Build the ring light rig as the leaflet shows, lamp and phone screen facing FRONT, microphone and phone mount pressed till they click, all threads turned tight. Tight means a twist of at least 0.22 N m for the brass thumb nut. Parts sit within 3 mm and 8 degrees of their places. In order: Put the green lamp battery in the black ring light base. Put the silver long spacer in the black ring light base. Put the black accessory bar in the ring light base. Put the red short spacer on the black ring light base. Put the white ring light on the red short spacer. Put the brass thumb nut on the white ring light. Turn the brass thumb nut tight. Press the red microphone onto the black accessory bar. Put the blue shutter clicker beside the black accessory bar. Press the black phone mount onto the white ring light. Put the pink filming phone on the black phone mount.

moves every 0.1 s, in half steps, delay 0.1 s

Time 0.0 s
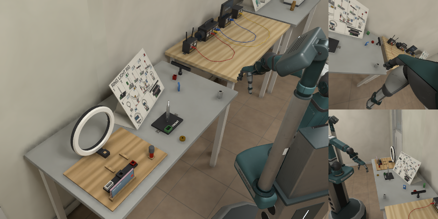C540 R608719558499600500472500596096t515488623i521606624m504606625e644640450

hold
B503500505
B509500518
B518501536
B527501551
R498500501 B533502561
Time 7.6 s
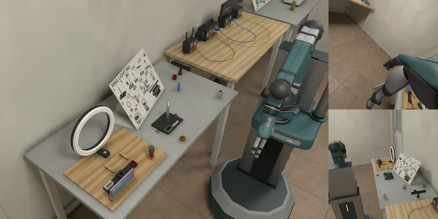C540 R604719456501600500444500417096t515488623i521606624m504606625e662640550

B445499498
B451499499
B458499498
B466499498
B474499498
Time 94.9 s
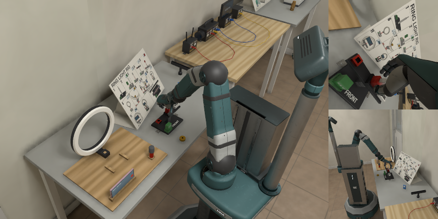C540 R510758557525590536419499559038t515520624i521573625m504573625e547646471

R475438476498494501500
R464436474497496505500
R445450472495500510500
R425474470491504518500
R410494468488506521500
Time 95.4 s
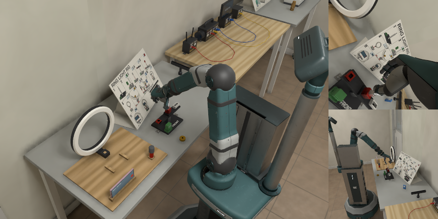C540 R498744549517593533418495557037t515521624i521573625m504573625e550641458

R406500463486504521500
R408500456486504521500
R411498453486504521500
R414500450485504520500
R417500447485504520500
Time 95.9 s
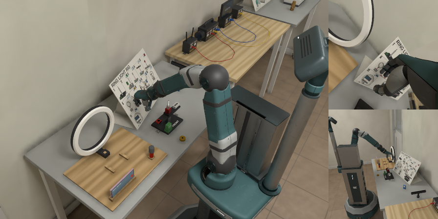C540 R477744540503598521422489562037t515521624i521573625m504573625e545642459

R428500452487504517500
R445500461489502512500
R464500474492502507500
R483500487
R494500494
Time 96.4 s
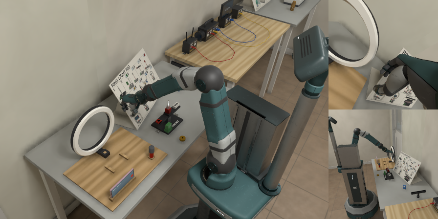C540 R462744530493599512426487565037t515521624i521573625m504573625e541643458

hold
hold
hold
hold
B493500504
B480500510
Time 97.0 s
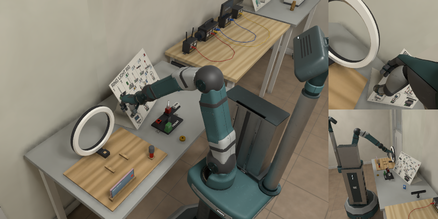C540 R462744529493599512425487565037t515521624i521573625m504573625e542643459

R503498503501500502500 B465499518
B453499526
R499500498 B445498530
B440498532
B438498532
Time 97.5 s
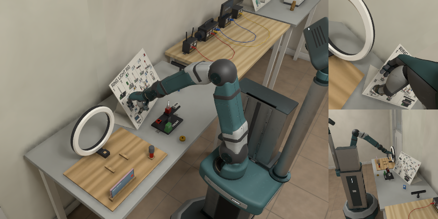C540 R473744537491599511420486558037t515521624i521573625m504573625e558643473

B439498530
B445498528
B455499523
B467499516
R500500500 B481500509
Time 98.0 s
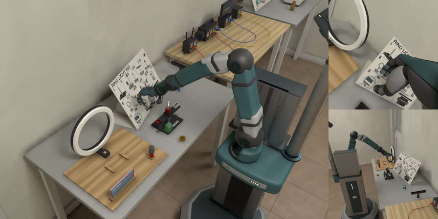C540 R483744545490599510415486551037t515521624i521573625m504573625e573643488

hold
hold
hold
hold
R484508484496500502500t500497500i500504500m500503500
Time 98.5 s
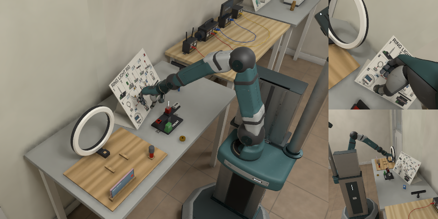C540 R485744546490599510414486550037t515521624i521573625m504573625e576643492

R463516464491500505500
R447524446487500508500t500497500i500503500
R440530435485500510500
R436532425483500510500
R438532421483500510500
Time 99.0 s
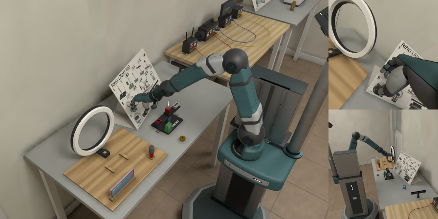C540 R471750532484599499416486552044t515518624i521576625m504576625e567646492

R441530417481500508500
R445530414481500508500
R447532412481500508500
R451530411483500508500
R453530409483500506500
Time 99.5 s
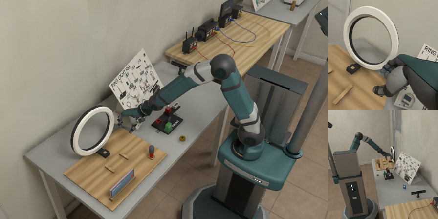C540 R457759510477596483417489554044t515518624i521576625m504576625e556651489

R453530411482500504500
R438526425484500504500
R422520441486500504500
R407512467
R400504492
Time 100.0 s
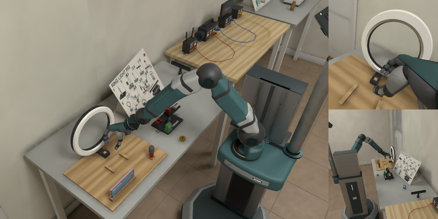C540 R442764493475593472417494555044t515518624i521576625m504576625e546657485

R408500523498502502500
R425500546500506502500
R456498556500508502500
R487498554500508502500
R502498536
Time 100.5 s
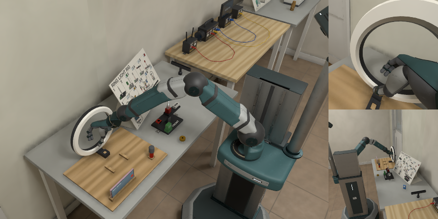C540 R423765502473592472419494559044t515518624i521576625m504576625e534670489

R502500518
hold
R500500504500500500500
hold
hold
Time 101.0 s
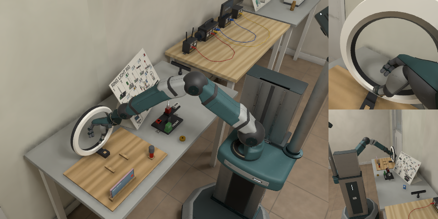C540 R423765504472592473420494560044t515518624i521576625m504576625e534670490

R500522500
R500544500
R500552500
R500546500
R502538500
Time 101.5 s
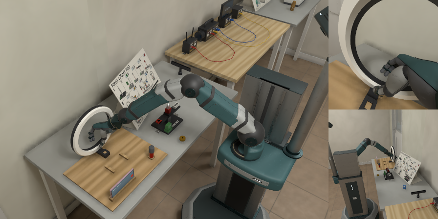C540 R423773504473592473420494560044t515518624i521576625m504576625e532673490

R500534500
R500522500
hold
hold
R500502500t500506500i500495500m500495500
hold
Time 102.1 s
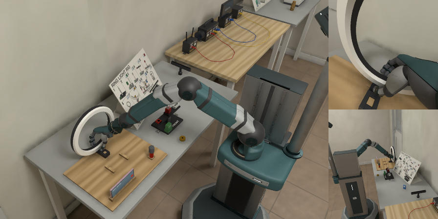C540 R423779504472592473420494560044t515518624i521576625m504576625e529677491

Ri500495500m500495500
Rt500505500i500495500m500495500
Ri500495500m500495500
Rt499504500i500495500m500495500
Rt499504500i500495500m500495500
